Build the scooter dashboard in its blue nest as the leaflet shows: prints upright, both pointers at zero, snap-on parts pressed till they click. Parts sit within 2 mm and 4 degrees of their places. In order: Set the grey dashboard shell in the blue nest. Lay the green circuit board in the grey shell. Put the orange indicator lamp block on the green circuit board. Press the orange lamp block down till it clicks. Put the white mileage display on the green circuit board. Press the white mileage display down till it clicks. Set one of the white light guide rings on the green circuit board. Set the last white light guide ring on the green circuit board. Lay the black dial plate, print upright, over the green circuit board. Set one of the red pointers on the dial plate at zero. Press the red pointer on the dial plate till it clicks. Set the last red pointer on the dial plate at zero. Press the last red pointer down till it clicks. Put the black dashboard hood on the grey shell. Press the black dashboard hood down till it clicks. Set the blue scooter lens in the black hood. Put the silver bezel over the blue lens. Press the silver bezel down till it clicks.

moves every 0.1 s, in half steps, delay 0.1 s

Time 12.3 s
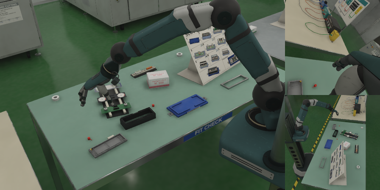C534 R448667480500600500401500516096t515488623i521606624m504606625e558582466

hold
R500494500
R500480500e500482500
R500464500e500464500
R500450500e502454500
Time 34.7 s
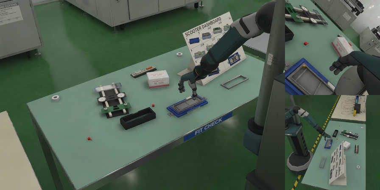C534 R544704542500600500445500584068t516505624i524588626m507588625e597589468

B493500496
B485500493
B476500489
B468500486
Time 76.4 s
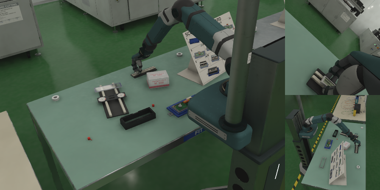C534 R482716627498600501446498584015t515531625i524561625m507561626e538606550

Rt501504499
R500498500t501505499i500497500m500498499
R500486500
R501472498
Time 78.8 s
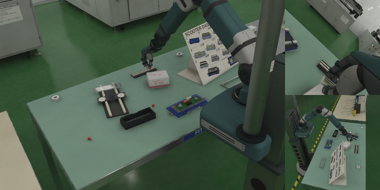C534 R499695596498600501444498583015t515531624i524561626m507561625e557583520

B434498526
B431498525
B431498525
B433498525
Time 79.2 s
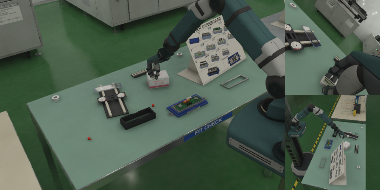C534 R507695566498600501438498578015t515531624i524561626m507561625e570583495

B436498523
B442499520
B450499517
B460499515
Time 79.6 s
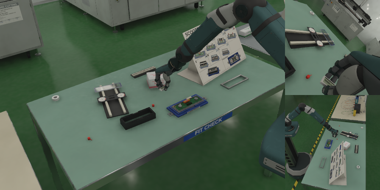C534 R517694541498600501433498574015t515531624i524561626m507561625e584583474

R499502502 B470499512
R499502502 B481500506
hold
hold
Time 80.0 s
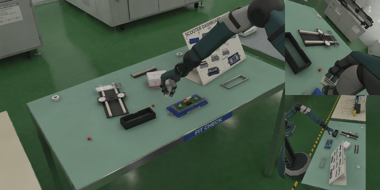C534 R520695532498600501431498573015t515531624i524561626m507561625e589583467

hold
hold
hold
hold
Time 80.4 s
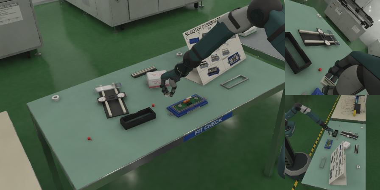C534 R520695532498600501431498573015t515531624i524561626m507561625e589583467

R502502501
R522504505503504503500
R544508510506508507500
R566512517506514509500
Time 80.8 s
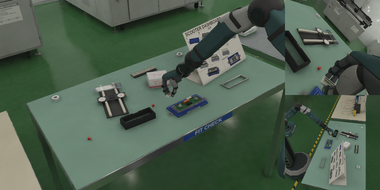C534 R524696533496600503433495574015t515531624i524561626m507561625e591582468

R581518522509518510500
R586522523509518512500
R579528522511516510500
R561536516508512506500
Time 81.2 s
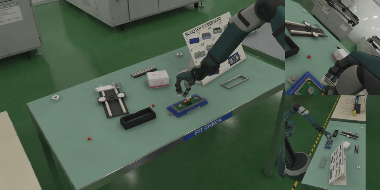C534 R540700538488599510444485581014t515531624i524561626m507561625e596581471

R542542513505508505500
R520540508
R509534504500502500500
R502520501
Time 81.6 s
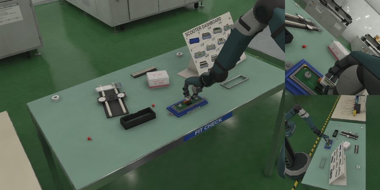C534 R545708540487598512447482583014t515531624i524561626m507561625e596585475

hold
hold
hold
R500506500
R502514500502500500500
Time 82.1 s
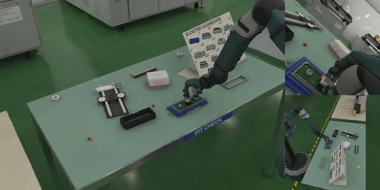C534 R545709540487598512447483583014t515531624i524561626m507561625e596586476

R502516500
R500512498
hold
R500502500
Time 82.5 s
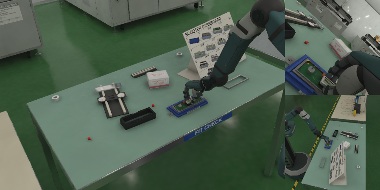C534 R546712539487598513447482583014t515531624i524561626m507561625e595588477

hold
hold
Rt500503499m500499500
R500500500500500500500t500501500i500499500
Rt500499500i500501500m500501500
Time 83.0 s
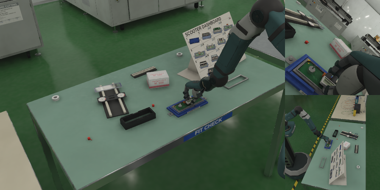C534 R546712539487598513447482583015t515531624i524561626m507561625e595588477

Rt500497500i500504500m500503500
Rt500496500i500505500m500504500
Rm500504500
Rt500499500i500504500
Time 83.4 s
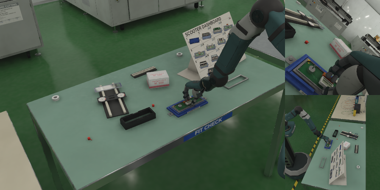C534 R546712539487598513447482583022t515527624i524565626m507564625e595588477

Rm500502500
R500498500m500502500
R500490498m500501500
R501482496497498497500
